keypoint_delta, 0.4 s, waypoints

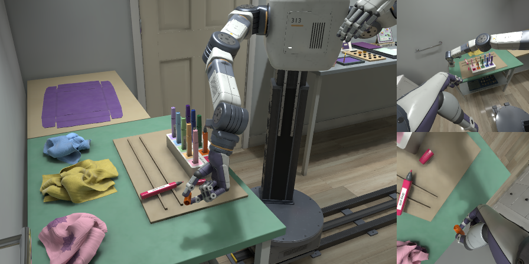R -19 551 730, -77 49 -41, 54 84 -1, 3, tips 15 32 124, 16 58 126, 6 44 67, -10 41 60, -21 40 54. L 459 203 1066, -14 94 32, 85 -6 53, 96, tips 15 12 123, 21 -106 124, 4 -106 125, -13 -107 122, -28 -104 102. Base. Camera 1456, 0 45 89, 100 0 0

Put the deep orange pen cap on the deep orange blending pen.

R505501521499463475485460480t501507498i501493498m500500500r500500500l500499501 L499500500 B500500500
